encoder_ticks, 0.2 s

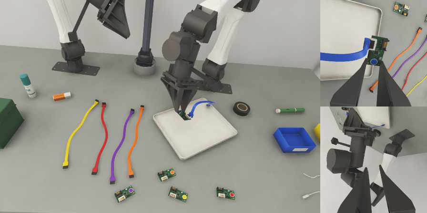R joints 45 -23 103 53 52 -74, 232 -31 282, -2 84 -54, -71 -39 -59, 21. L joints 37 -13 123 50 96 -110, 342 162 119, 34 -13 -93, 51 -81 30, 24. Camera 793 104 570, -70 -1 -71, -10 99 9
2555,1787,3218,2651,2642,1208,21,2467,1896,3443,2618,3137,796,24

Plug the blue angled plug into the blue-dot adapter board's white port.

2555,1787,3218,2651,2642,1208,21,2444,1919,3503,2544,3084,768,19
